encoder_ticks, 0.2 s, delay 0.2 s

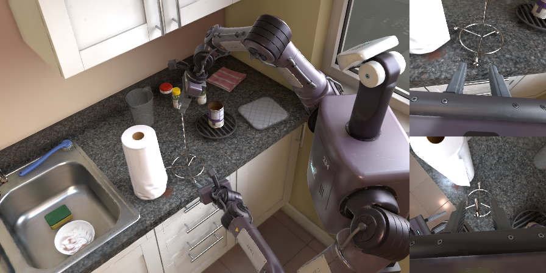R joints 145 -10 125 113 53 17 -11, 491 -425 333, 42 1 -91, 3 -100 0, 40. L joints 35 4 -78 81 -10 -25 -140, 436 -277 79, 36 -79 -50, -91 -42 0, 36. Torso joints 890. Camera 445 674 1235, -2 -72 -69, -100 7 -4
3697,1938,3476,3331,2648,2236,1925,40,2449,2095,1162,2965,1931,1765,450,36,890

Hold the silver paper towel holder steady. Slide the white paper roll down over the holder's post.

3711,1930,3469,3330,2656,2254,1932,40,2449,2095,1162,2967,1931,1764,450,36,890
